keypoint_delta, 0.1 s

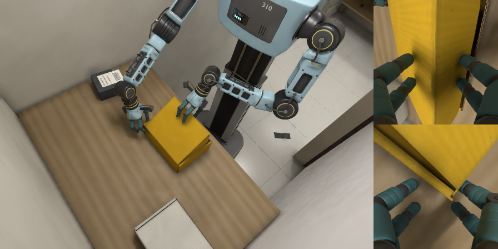R -77 1074 606, 31 93 -19, -18 -14 -97, 44, tips 18 -30 131, 19 31 131, -19 30 131, -19 -30 131. L 118 968 610, -33 90 -29, 68 44 59, 57, tips 18 38 131, 19 -35 131, -19 -36 131, -19 37 131. Base. Camera 1129, 11 86 50, 99 -12 0

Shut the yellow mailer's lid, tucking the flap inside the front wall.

R500500500500500496501501505t500500500i500499499m500500500r500500500 L496518497497499498503503503t500498501i500500500m500500500r500499500
